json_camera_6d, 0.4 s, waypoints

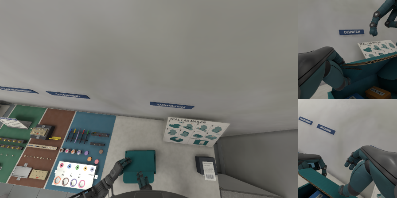R -50 482 619, -32 -25 91, -16 -93 -32, 52, tips 15 14 124, 24 80 125, 6 81 125, -10 40 66. L -136 451 726, 67 -12 73, -18 93 32, 2, tips 11 -38 123, 19 -55 124, 4 -55 124, -10 -43 56. Base. Head 0 66. Camera 966, 0 -41 -91
{"right": {"position": [-0.050, 0.482, 0.619], "rotation": [-0.932, 0.250, -0.262, -0.162, -0.935, -0.316], "gripper": 0.052, "thumb": [0.015, 0.014, 0.124], "index": [0.024, 0.080, 0.125], "middle": [0.006, 0.081, 0.125], "ring": [-0.010, 0.040, 0.066]}, "left": {"position": [-0.136, 0.451, 0.726], "rotation": [0.717, 0.348, -0.604, -0.178, 0.929, 0.324], "gripper": 0.002, "thumb": [0.011, -0.038, 0.123], "index": [0.019, -0.055, 0.124], "middle": [0.004, -0.055, 0.124], "ring": [-0.010, -0.043, 0.056]}, "base": [0.000, 0.000, 0.000], "head": [0.000, 1.151]}

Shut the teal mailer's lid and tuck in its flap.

{"right": {"position": [-0.058, 0.483, 0.621], "rotation": [-0.931, 0.252, -0.264, -0.164, -0.935, -0.313], "gripper": 0.053, "thumb": [0.015, 0.014, 0.124], "index": [0.024, 0.080, 0.125], "middle": [0.007, 0.081, 0.124], "ring": [-0.010, 0.040, 0.065]}, "left": {"position": [-0.138, 0.450, 0.728], "rotation": [0.718, 0.344, -0.605, -0.180, 0.932, 0.316], "gripper": 0.000, "thumb": [0.011, -0.069, 0.107], "index": [0.020, -0.037, 0.116], "middle": [0.005, -0.042, 0.117], "ring": [-0.010, -0.043, 0.056]}, "base": [0.000, 0.001, 0.000], "head": [0.000, 1.151]}
